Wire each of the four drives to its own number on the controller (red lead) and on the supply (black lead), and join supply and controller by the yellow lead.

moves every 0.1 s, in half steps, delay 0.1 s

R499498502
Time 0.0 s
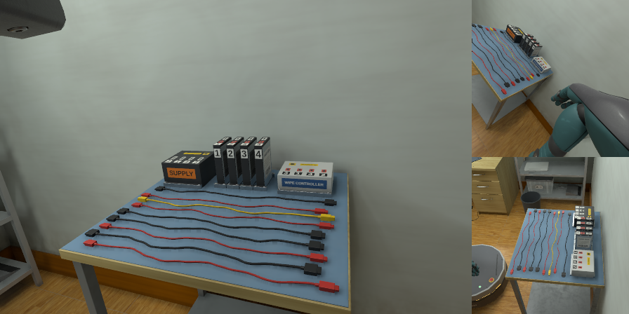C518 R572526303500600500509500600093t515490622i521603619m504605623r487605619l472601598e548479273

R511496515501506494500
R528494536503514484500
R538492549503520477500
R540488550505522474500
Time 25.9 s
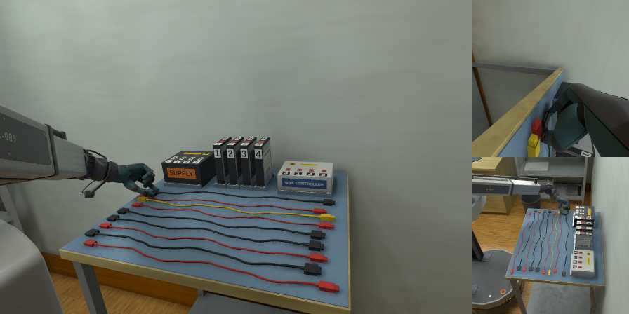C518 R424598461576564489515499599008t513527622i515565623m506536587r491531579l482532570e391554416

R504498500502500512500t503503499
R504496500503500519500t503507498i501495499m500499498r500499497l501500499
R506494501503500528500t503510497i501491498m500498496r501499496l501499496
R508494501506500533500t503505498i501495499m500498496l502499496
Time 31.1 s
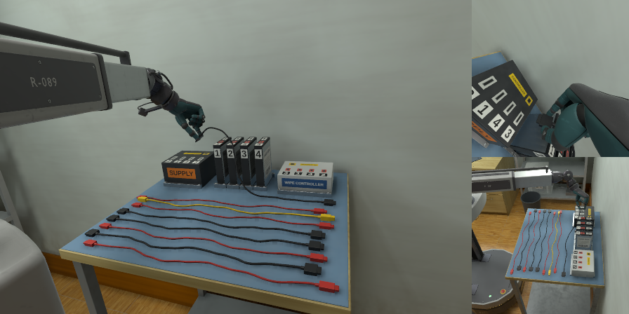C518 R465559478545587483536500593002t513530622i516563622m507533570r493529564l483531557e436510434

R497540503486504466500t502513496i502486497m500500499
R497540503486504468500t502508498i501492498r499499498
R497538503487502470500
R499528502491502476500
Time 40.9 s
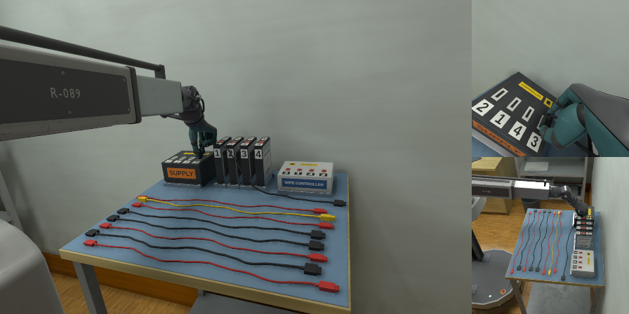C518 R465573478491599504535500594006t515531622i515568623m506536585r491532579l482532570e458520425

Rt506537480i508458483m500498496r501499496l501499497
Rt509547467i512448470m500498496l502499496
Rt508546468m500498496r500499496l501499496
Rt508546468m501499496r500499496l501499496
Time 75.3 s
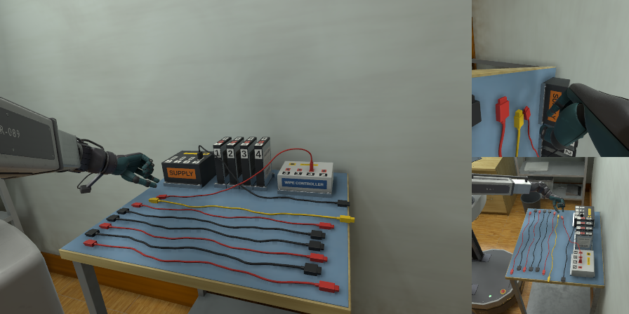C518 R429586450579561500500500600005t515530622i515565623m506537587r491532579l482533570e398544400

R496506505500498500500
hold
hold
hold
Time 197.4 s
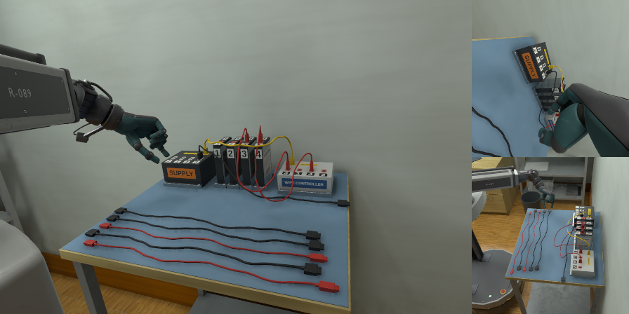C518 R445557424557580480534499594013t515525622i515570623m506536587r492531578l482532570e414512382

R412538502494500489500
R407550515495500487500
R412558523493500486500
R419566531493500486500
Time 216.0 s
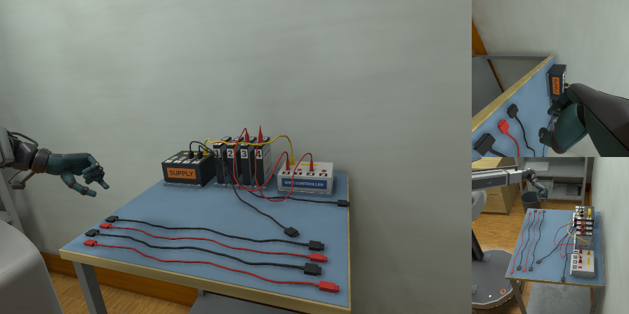C518 R401581423573563473535499594012t515525622i515569623m506536587r491531578l482532570e370538388

R493560512495500491500
R498530506
R501508503
hold
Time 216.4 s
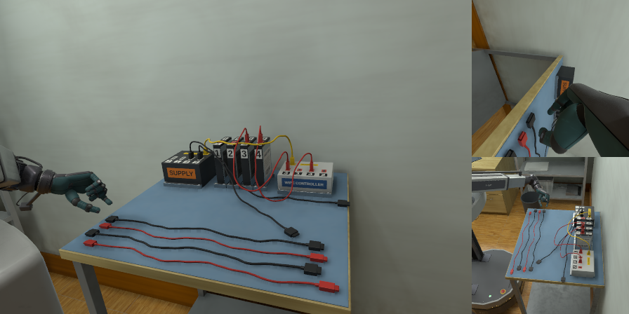C518 R400589424576559472535500594012t515525622i515569623m506536587r491531578l482532570e367547391

hold
hold
hold
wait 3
R497522501500494500500
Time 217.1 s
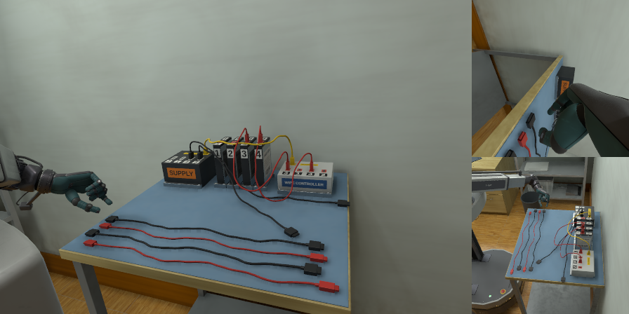C518 R400589424575560472535500594012t515525622i515569623m506536587r491531578l482532570e367547391

R495542502500488500500
R500542500500490500500
R510532498
R522518494499498502500
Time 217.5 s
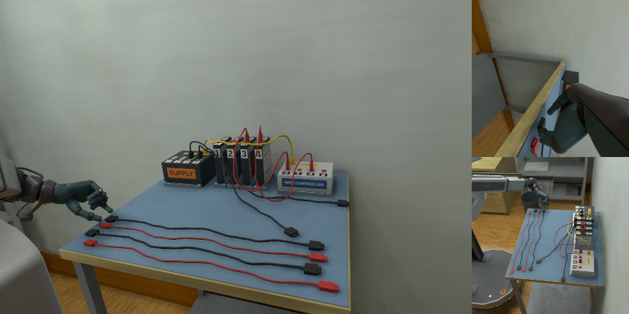C518 R400596424577559477529500596012t515525622i515569623m506536587r491531578l482532570e367552389

R529504493
R529502493
R525504493
R517504496t501499501
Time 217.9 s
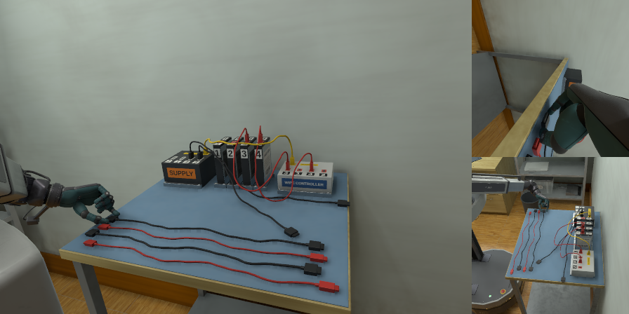C518 R405598423577560477528500596012t514526621i515569623m506536587r491531578l482532570e372554387

Rt502506499i501497500m500500499
Rt503514496i502488498m500498496r500499496l501500497
Rt504522493i503480495l501499496
R502504501500500500500t502514496i502485497m500498496r500499496l502499496
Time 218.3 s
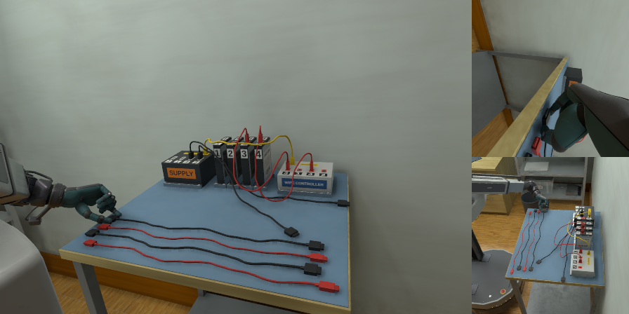C518 R406598422577560477528500596004t514532620i516567622m506535585r492531576l482532569e373554387

Rt501503500i501496499m500498496r500499496l502499496
R503504499501500503500t501505499i501493499m500498496r500499496l502500496
R503504499501500507500t502506498m500499496r500499496l501499496
R502504501501500507500t502508498i501491499m500499496r500499496l501499496
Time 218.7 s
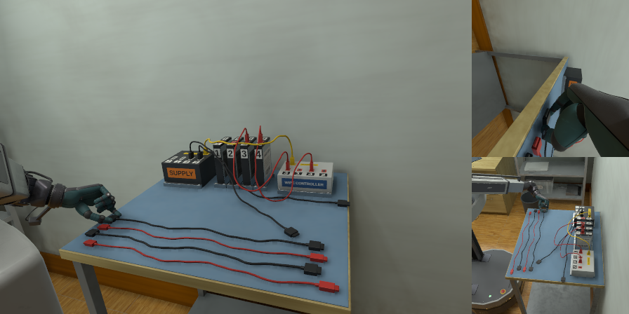C518 R406598422576561478528499596003t514532621i515567622m507533580r492530572l484531563e373554386

R504502502501500507500t503508498i502490498m500499496r500499496l500499496
R504504502501500507500t503509498i502489498m500499496r500499496
R503504499501500509500t503510498m500499496r500499496l500501498
R503498499502500512500m500499496r500500496
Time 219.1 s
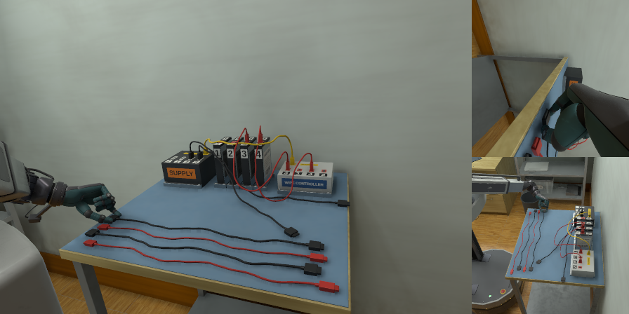C518 R406598422573565479528499596002t513532621i515566623m507532575r492528568l483530558e375552386

R504492500504500517500
R506488501508500527500i502488498m500500497r500500497l500501499
R507488499509500534500t501506498i500493499m500501498r500500497
R507492499510500537500t501503499i500496499m500501500r500501498l500500502
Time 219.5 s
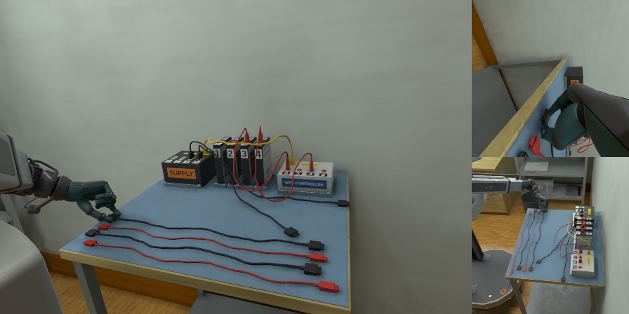C518 R406597422562576482528500596002t515532621i516566623m507531571r492528565l483531556e379547384

R507494499510500537500m500501503r500501500l501500504
R507494499510500537500m500501504r499501502l501500505
R509496499513500536500t500505499
R509498499513500536500
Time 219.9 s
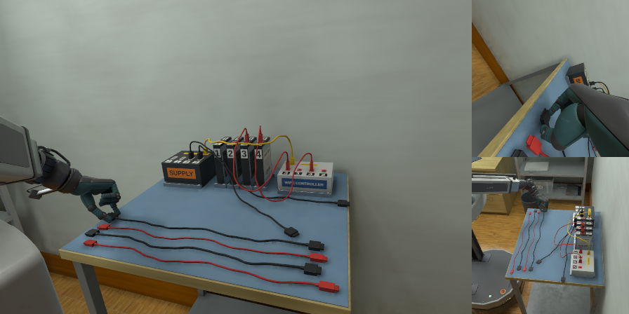C518 R407596422538592488528500596003t515531622i515566622m507533574r492529567l483531559e390540379

R508498501510500537500m500500502r500500501l500500502
R513498510510500537500
R519500521510500537500
R521500528510500537500i501495499r500500499l501500501
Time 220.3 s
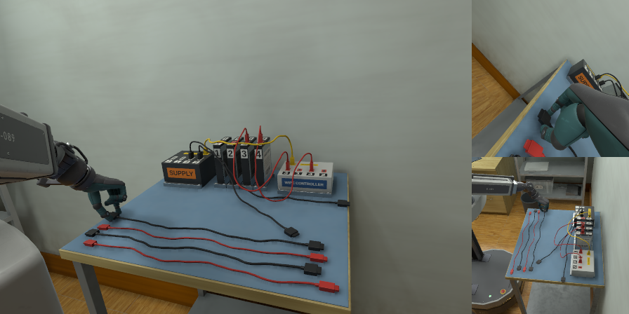C518 R408596424508600497528501596003t515531622i515566622m507533576r492529569l483531561e406536376

R520500530510500537500t500507498i501493499m500500498r500500497l501500500
R519500526513500536500t500508497i501492499m500500497r500500496l501500499
R517502522513500536500t501510497i501491499m500500496l501500498
R515502515510500537500t501508498i501492499m500500496r500500496l501500498
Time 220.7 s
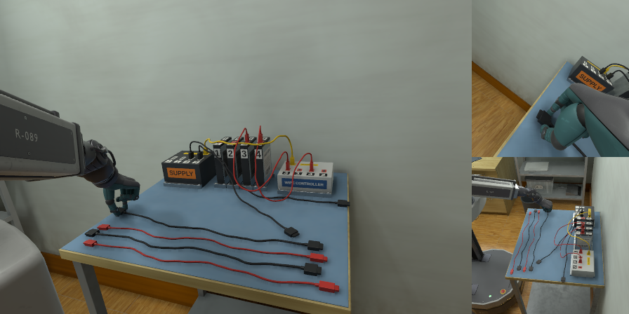C518 R410596430484599505528500596003t514532621i515566623m507533574r492529567l483531560e416537377

R513502510510500537500t500503499i500496499m500500499l501500500
R511502505512500538500t500504499m500500502r499500499l501500502
R508504501510500537500m500500503r499500501
R508504501510500537500m500500503l500500503
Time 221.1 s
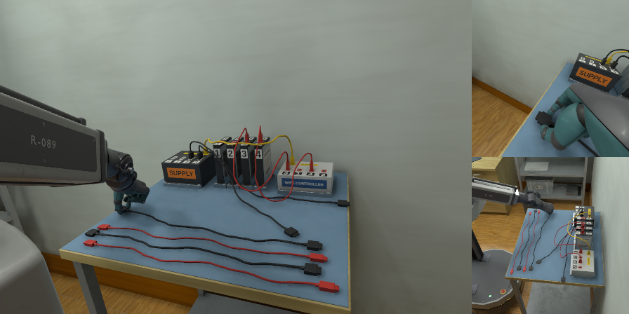C518 R412596432457590512528500596003t514531622i515566623m507533573r492529566l483531559e427541376

R506506501510500537500r500500501
R504506500512500538500l501500503
R504506500511500535500
R506502501507500520500
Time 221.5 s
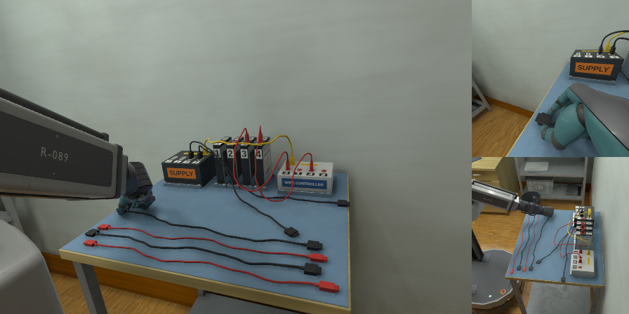C518 R412597432433571519528500596003t514531622i515567622m507533575r492529569l483531561e438551373

R504500502503500508500t500507498i501494499r500500498l501501500
Rt500505499i501496500
Rr499500499l500500501
R500496500t500506498i501494499
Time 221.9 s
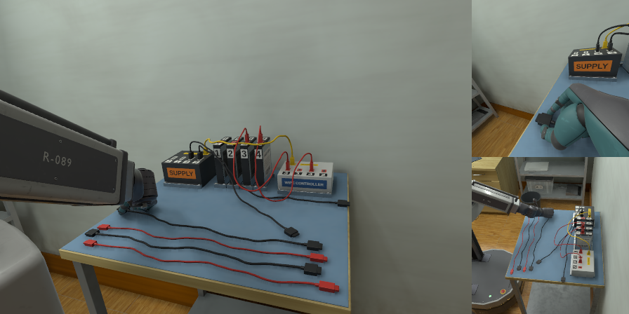C518 R412597432430569521528500596003t514532622i515567623m507533575r492529568l483531560e439552373

R500472500t501508497i501491498m500500499r500500497l501500500
R502444505499500497500m500500497l501500498
R508420521496500489500t501510497i501490498m500500496r500500496l501500497
R517406538493500480500m500500496r500500496
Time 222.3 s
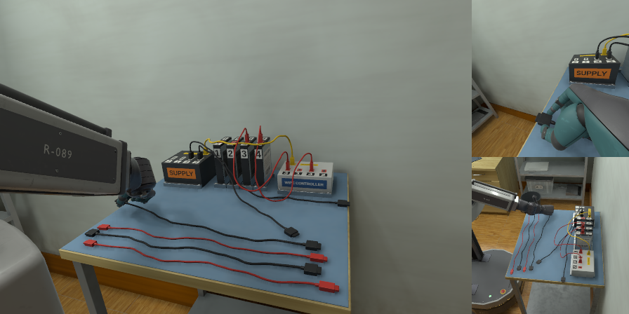C518 R412589433432570520528500596003t514532621i516566622m507533574r492529567l483531559e439547373

R522404540492500473500t501512496i501489498
R523406534490500467500t502514495i502486497
R524408525489502465500t502516494i502484496
R524408521489502465500t502517494i503482496r499500498
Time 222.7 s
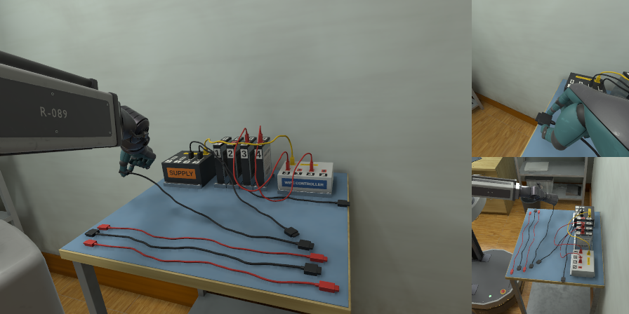C518 R417568440449585514528501596002t514532621i515566623m507533571r492529565l483531557e437524380

R526410526490502463500t503519493i503480495
R526414535490502463500t503520492i504479495l501500500
R530420546487502464500i503479494m500500499
R535432556487500464500
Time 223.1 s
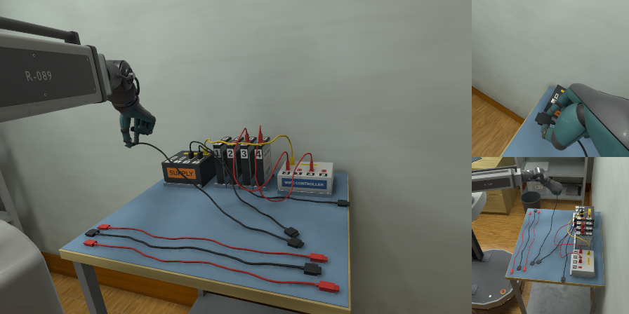C518 R425546448478597506530501595001t514532621i517565623m507533570r492529564l483530557e430498392

R544446569487500464500
R550458580489500465500
R554472588490500467500
R557486592490500467500
